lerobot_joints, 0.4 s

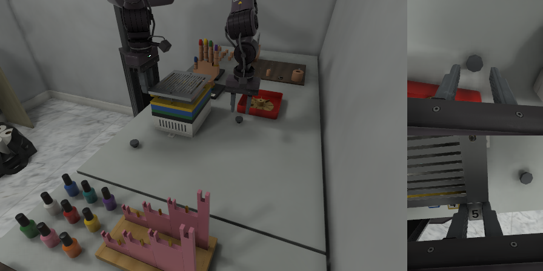R joints 96 43 -113 112 -71 -3 123, 422 -169 156, 0 0 -100, 57 -82 0, 19. L joints 86 7 -126 55 -56 16 94, 582 103 58, 0 0 -100, -77 -64 0, 42. Torso joints 819. Base. Camera 1098 -413 495, -65 45 -61, 57 82 0
{"right_j1.pos": 95.7, "right_j2.pos": 42.6, "right_j3.pos": -112.7, "right_j4.pos": 111.8, "right_j5.pos": -70.8, "right_j6.pos": -3.4, "right_j7.pos": 123.0, "right_grip.pos": 18, "left_j1.pos": 85.8, "left_j2.pos": 7.2, "left_j3.pos": -126.1, "left_j4.pos": 54.9, "left_j5.pos": -56.2, "left_j6.pos": 16.1, "left_j7.pos": 94.1, "left_grip.pos": 38, "t1.pos": 819.0, "forward.pos": 0.0, "left.pos": 0.0, "turn_left.pos": 0.0}

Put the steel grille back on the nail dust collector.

{"right_j1.pos": 92.9, "right_j2.pos": 42.2, "right_j3.pos": -113.6, "right_j4.pos": 110.0, "right_j5.pos": -68.3, "right_j6.pos": -5.6, "right_j7.pos": 121.6, "right_grip.pos": 0, "left_j1.pos": 85.8, "left_j2.pos": 7.3, "left_j3.pos": -126.1, "left_j4.pos": 54.9, "left_j5.pos": -56.2, "left_j6.pos": 16.1, "left_j7.pos": 94.1, "left_grip.pos": 38, "t1.pos": 819.0, "forward.pos": 0.0, "left.pos": 0.2, "turn_left.pos": 0.0}
